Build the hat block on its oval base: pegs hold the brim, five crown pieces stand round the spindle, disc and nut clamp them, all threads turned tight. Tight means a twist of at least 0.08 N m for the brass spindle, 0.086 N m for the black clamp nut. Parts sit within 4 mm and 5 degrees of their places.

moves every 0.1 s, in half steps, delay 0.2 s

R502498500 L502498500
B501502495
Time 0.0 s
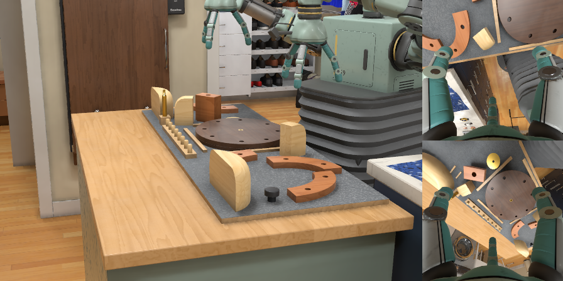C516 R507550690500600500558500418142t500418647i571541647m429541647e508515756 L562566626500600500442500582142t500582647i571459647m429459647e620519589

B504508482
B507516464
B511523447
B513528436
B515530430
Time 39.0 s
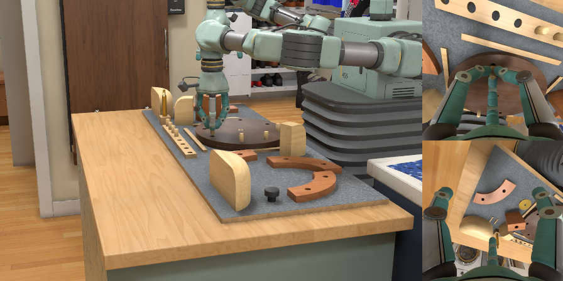C516 R504567751500600500527500404142t500418647i571541647m429541647e544530805 L501601645500600500413500549007t500512646i509495647m489494646e554544598

L502512498
L502512498
L504512498
L504510498
hold
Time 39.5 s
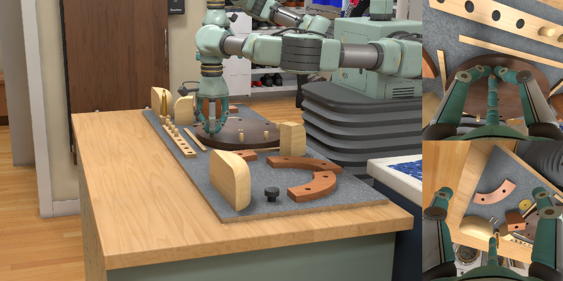C516 R504567751500600500527500404142t500418647i571541647m429541647e544530805 L501605645500600500413500549007t500512646i509495647m489494646e554546598

hold
hold
Lt500495498i494504497m507503497
Lt500499500i499501500m501501500
Lt500501500i501499500m499499500
Lt500502500i502499500m498499500
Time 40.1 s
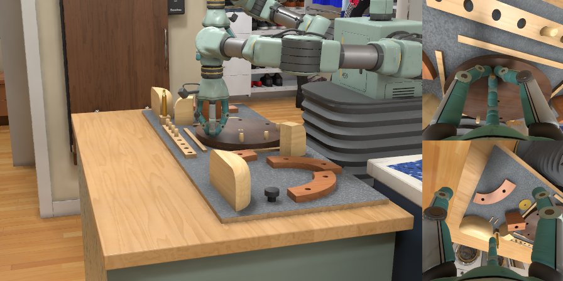C516 R504567751500600500527500404142t500418647i571541647m429541647e544530805 L501606645500600500413500549007t500512647i509495647m489494646e554547598

Lt500503499i503498499m497498499
Lt500506500i506496500m495497500
Li506496500
hold
hold
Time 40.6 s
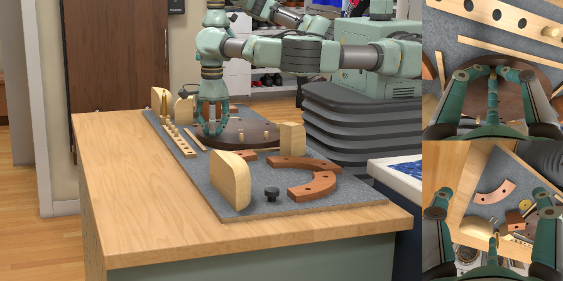C516 R504567751500600500527500404142t500418647i571541647m429541647e544530805 L501606645500600500413500549018t500518647i514492647m485492646e554547598

hold
R501498494t500507500i494497500m506497500 L502488498
R494500481500496502500t500512500i490494500m510494500 L502468498
R484502464500492502500t500511500i490494500m510494500 L507450493
R470500439500486500500t500509499i491495499m509495499 L518444480
R458496419500482500500t500506500i491495500m509495500 L535444455
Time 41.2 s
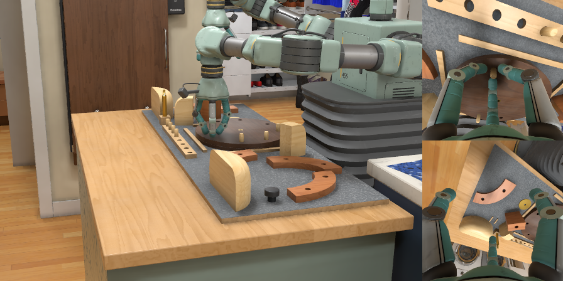C516 R504568750500600500527500404134t500425647i565537647m435537647e543530804 L501605645500600500413500549024t500520647i517490647m483491647e554546598

R448492398500478500500t500505500i490494500m510495500 L558444423
R443490388500476502500t500505500i490494500m510494500 L579440397
R442492382500474502500t500507500i490494500m510494500 L593438381
R440496381500474502500t500508500i490494500m510494500 L599436373
R439500383500474502500t500508500i490494500m510494500 L602438370
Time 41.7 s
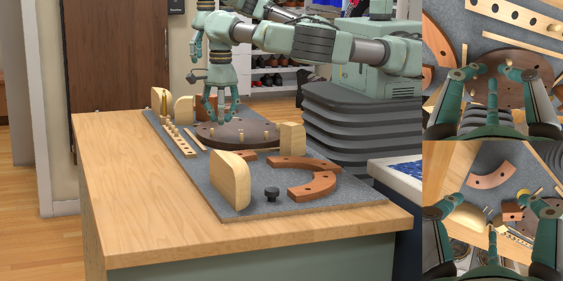C516 R495567734500600500539500408103t500437647i550529647m450529647e533527790 L508593635500600500413500549024t500520647i517490647m483491647e561538588

R439508385500476502500t500508500i490494500m510494500 L602440370
R439516385500476502500t500509500i490494500m510494500 L604442370
R441528387500476502500t500509500i489494500m511494500 L604442370
R443540392500476502500t500511500i489494500m511494500 L602442370
R446552400500476502500t500512500i489494500m511494500 L599444375
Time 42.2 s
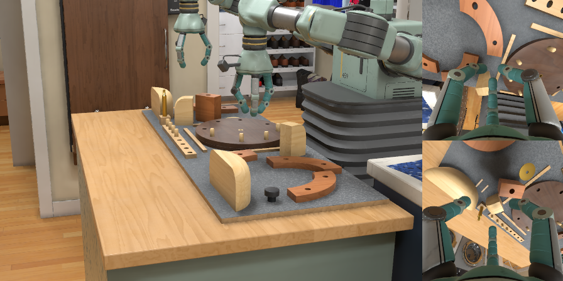C516 R482568710500600500555500417071t500450647i535520647m465520647e523524766 L529581609499600500413499549024t500520647i517490647m483491647e584531566

R451566411500480502500t500512500i489494500m511494500 L590450386
R459578426500482502500t500512500i495497500m505497500 L578456403
R468590442498486502500t500513500i496497500m504497500 L560466426
R476594459498490502500i498499499m501499499 L541476450
R485590474498494502500t500504498i491495496m509495496 L523486476
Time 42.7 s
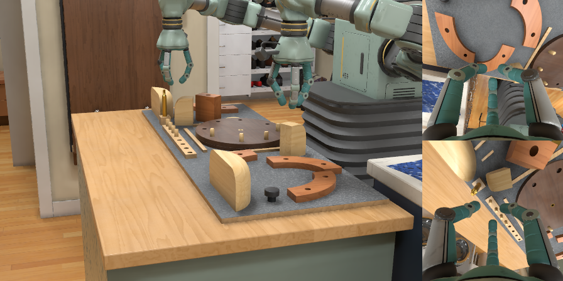C516 R471579689500600501568500426036t500468647i520511647m480512647e518530741 L548571584499600501413499549024t500520647i517490647m483491647e611528555

R491578485500496502500t500502500i499500500m501499500
R497562494t500505498i496498498m504498498 L504494500
R500544498t500512496i489494494m511494494 L502496502500500500500
R502524500t500500501i502501501m498501501
R504510502t500499501i500500501m500500501
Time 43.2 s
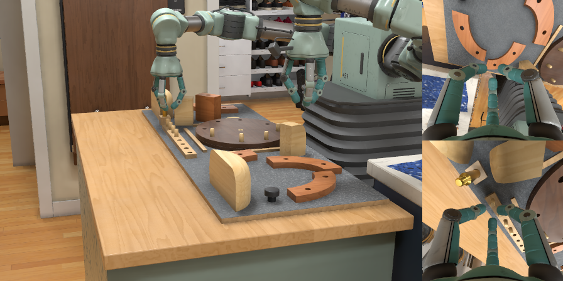C516 R467598682500600500571500430019t500480645i514508645m486508645e516543735 L553568577500600500413500549024t500520647i517490647m483491647e617528553

Rt500496503i508504504m492504504
Rt500499501
hold
hold
hold
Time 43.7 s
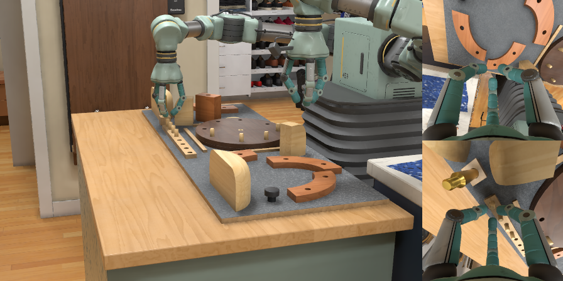C516 R467601682499600500571501430022t500480647i516509646m484509646e515544735 L553568577500600501413500549024t500520647i517490647m483491647e617528553

R502498504
R503498506 L499496506
hold
R503498506
hold
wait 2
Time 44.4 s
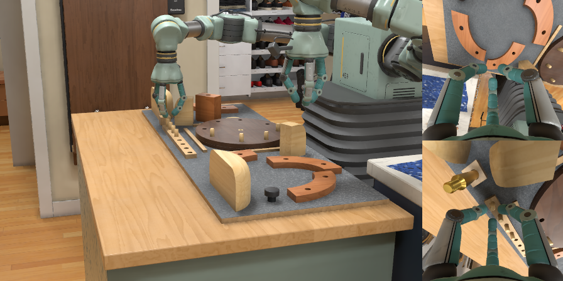C516 R467601683499600500571501430023t500480647i517510646m483510646e515544736 L553568577500600501413500549024t500520647i517490647m483491647e617528553

R502506502
R502514502498500498500
R502526502
R502532502
R502530502
R502524502
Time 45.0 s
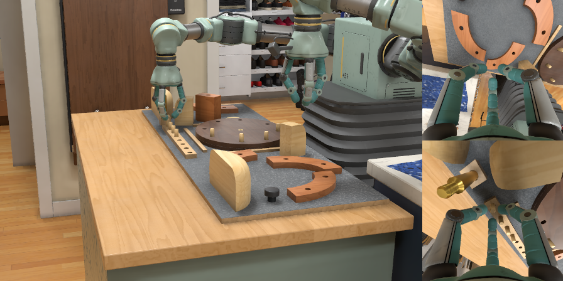C516 R467604683500600500571500430023t500480647i517510646m483510646e515545736 L553568577500600501413500549024t500520647i517490647m483491647e617528553

hold
hold
hold
Rt500504500i496498500m504498500
Rt500505500
Rt500505500i496498500m505498500
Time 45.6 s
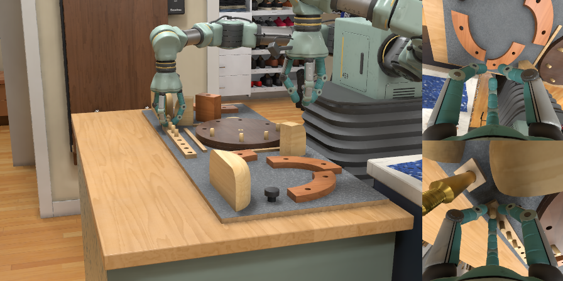C516 R467608683500600500571499430023t500480647i517510646m483510646e515548736 L553568577500600501413500549024t500520647i517490647m483491647e617528553

Rt500505500i496498500m505498500
Rt500505500i496498500m504497500
Rt500505500i495497500m504497500
Rt500501499i498499499m502499499
Rt500504497i494497496m506497496
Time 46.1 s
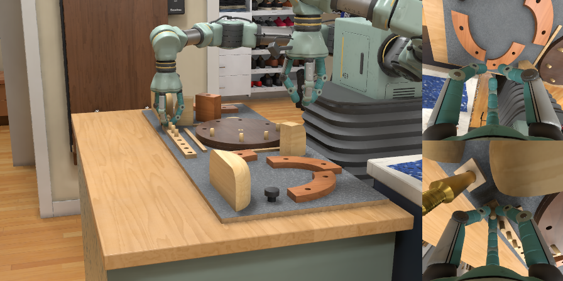C516 R467608683500600500571499430010t500488647i512507647m489507647e515548736 L553568577500600501413500549024t500520647i517490647m483491647e617528553

Rt500507496i491494494m510494494
Rt500509495i489494493m511494493
R504496502i490494494
R504480502t500508496
R506462503m510494494
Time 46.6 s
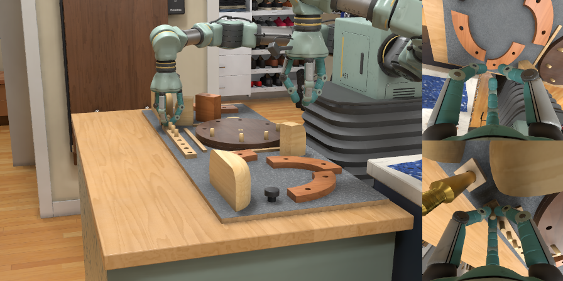C516 R467608683500600500571499430007t500489646i510506646m490506646e515548736 L553568577500600501413500549024t500520647i517490647m483491647e617528553

R512444503500496500500
R527436507500492500500
R557434512500484500500
R587440517500478500500
R617454520500470500500
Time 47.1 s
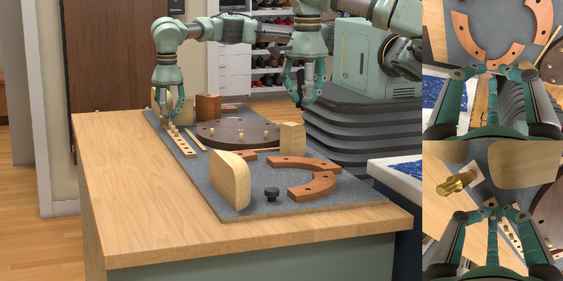C516 R468601683500600500573500431007t500489646i510506646m490506646e515544737 L553568577500600501413500549024t500520647i517490647m483491647e617528553

R634468524500464500500
R644484523500462500500
R646496525500460498500
R646508523500462498500e505514551
R642516522500462498500e502524538
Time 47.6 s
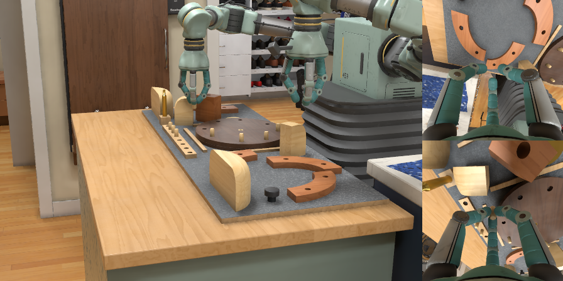C516 R493592687499600500586501450007t500489646i510506646m490506646e517537755 L553568577500600501413500549024t500520647i517490647m483491647e617528553

R627526521500466498500
R603532518500472498500
R569536513500482498500
R539534508500490498500
R520524504
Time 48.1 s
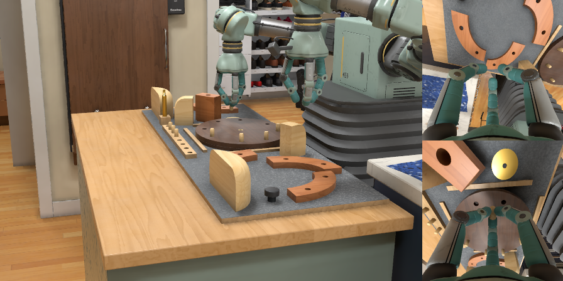C516 R517596691499600500596501471007t500489646i510506646m490506646e517541761 L553568577500600501413500549024t500520647i517490647m483491647e617527553

hold
hold
hold
hold
R500502502
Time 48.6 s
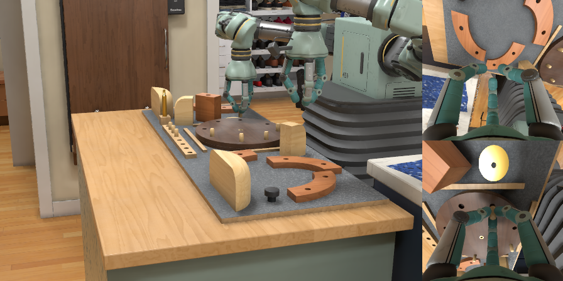C516 R522601692500600500597500475007t500489646i510506646m490506646e517544762 L553568577500600501413500549024t500520647i517490647m483491647e617527553

R500506500
R500510500
R502512500
R502512502
R502512502
R502512502
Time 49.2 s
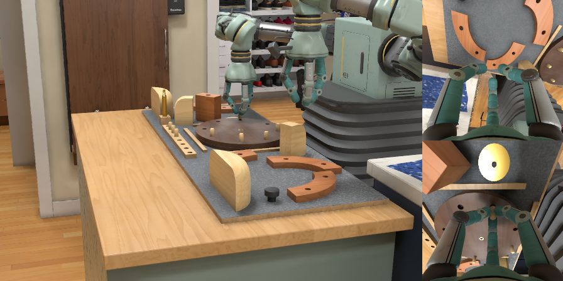C516 R522602691500600500597500475007t500489646i510506646m490506646e517545761 L553568577500600501413500549024t500520647i517490647m483491647e617527553

R502514502
R502512502
R502508502
hold
hold
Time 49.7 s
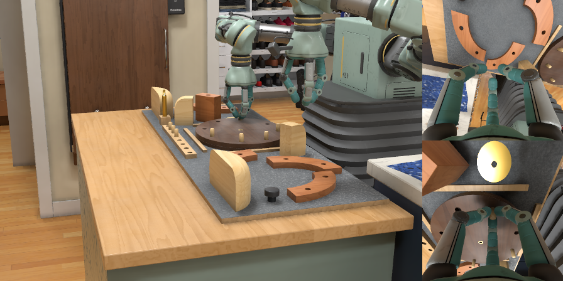C516 R522605691500600500597500475007t500489646i510506646m490506646e517548761 L553568577500600501413500549024t500520647i517490647m483491647e617527553

Rt500507497i491495495m509495495
Rt500503499i496498498m504498498
Rt500499500i501500500m499500500
Rt500498500i501501500m498501500
Rt500497500i502501500m498501500
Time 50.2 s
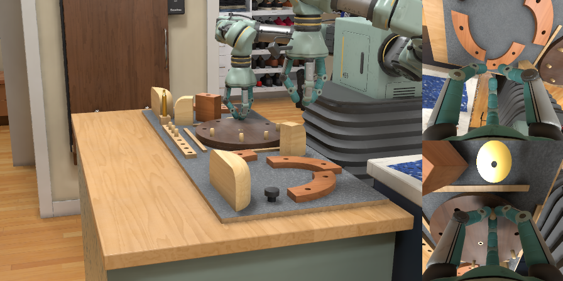C516 R522606691500600500597500475009t500488646i511506646m489506646e517548761 L553568577500600501413500549024t500520647i517490647m483491647e617527553

Rt500496500i503502500m497502500
Rt500495500i505503500m495503500
Rt500496500
Rt500497500
hold
hold
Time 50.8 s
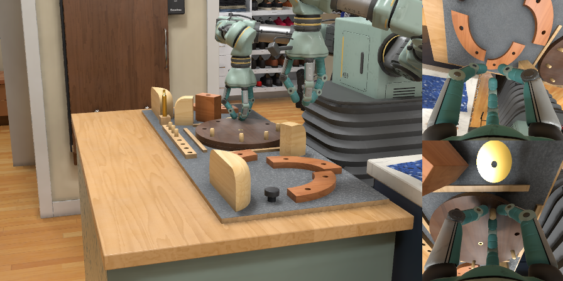C516 R522606691500600500597500475020t500482646i516509646m484509646e517548761 L553568577500600501413500549024t500520647i517490647m483491647e617527553

R502482502
R500458502
R488446499500496502500
R471452493500490500500
R438466482500480500500
R403474470500472500500
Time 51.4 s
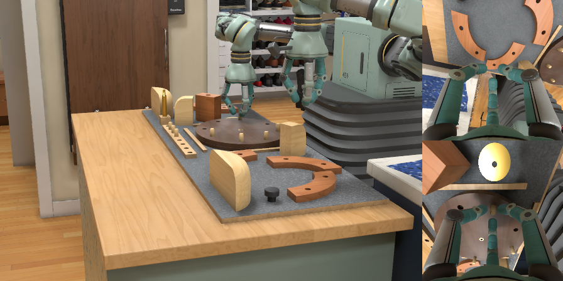C516 R521600691499600500597500476023t500480646i517510646m483510646e517543761 L553568577500600501413500549024t500520647i517490647m483491647e617527553

R373480459500464500500
R358486453500460500500
R352494453500456502500
R350500453498456502500
R360508458498458504500
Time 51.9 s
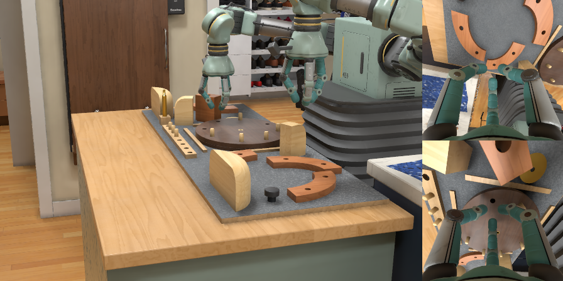C516 R502596684501600500600499494023t500480646i517510646m483510646e516539753 L553568577500600501413500549024t500520647i517490647m483491647e617527553

R375514461498464502500
R404520472500472504500
R434524479500480504500
R463522490500488504500
R484514496500494502500
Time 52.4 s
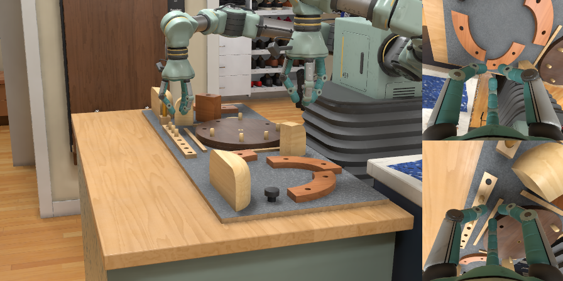C516 R473598674501600500597499523023t500480646i517510646m483510646e517540730 L553568577500600501413500549024t500520647i517490647m483491647e617527553

hold
hold
hold
R504506502
R506516503
R506526503500502500500
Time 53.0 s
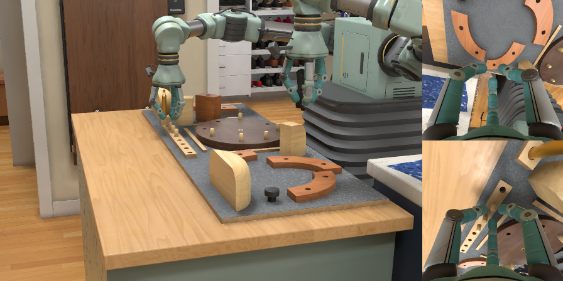C516 R470601673500600500596500527023t500480646i517510646m483510646e517541727 L553568577500600501413500549024t500520647i517490647m483491647e617527553

R506532505
R504528504
R504522502t500504500i497498500m503498500
R502512502t500505500i496498500
Rt500505500m504498500
